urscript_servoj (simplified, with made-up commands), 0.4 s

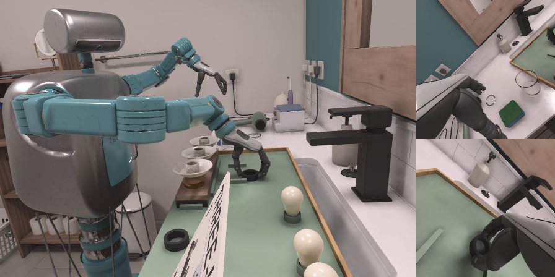R joints 98 23 -98 98 50 -81 92, 574 -80 35, 1 0 -100, 98 -19 1, 44, tips 15 16 124, 24 74 125, 6 75 125. L joints 121 81 -81 129 -96 87 -132, 428 333 227, 0 0 -100, -100 0 0, 96, tips 15 12 123, 21 -106 124, 4 -106 125. Torso joints 257. Base. Camera 567 -836 368, -14 95 -28, 99 11 -9
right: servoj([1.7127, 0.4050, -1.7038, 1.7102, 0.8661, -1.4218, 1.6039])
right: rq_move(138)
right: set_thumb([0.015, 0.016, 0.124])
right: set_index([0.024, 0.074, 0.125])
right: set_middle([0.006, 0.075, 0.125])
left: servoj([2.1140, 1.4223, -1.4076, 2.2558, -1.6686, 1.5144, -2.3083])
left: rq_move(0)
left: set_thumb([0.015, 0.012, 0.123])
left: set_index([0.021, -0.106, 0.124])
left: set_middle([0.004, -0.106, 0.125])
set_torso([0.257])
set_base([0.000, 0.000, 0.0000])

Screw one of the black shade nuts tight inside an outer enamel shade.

right: servoj([1.7215, 0.4068, -1.6957, 1.7141, 0.8762, -1.4304, 1.5979])
right: rq_move(183)
right: set_thumb([0.016, 0.040, 0.119])
right: set_index([0.023, 0.062, 0.123])
right: set_middle([0.006, 0.062, 0.122])
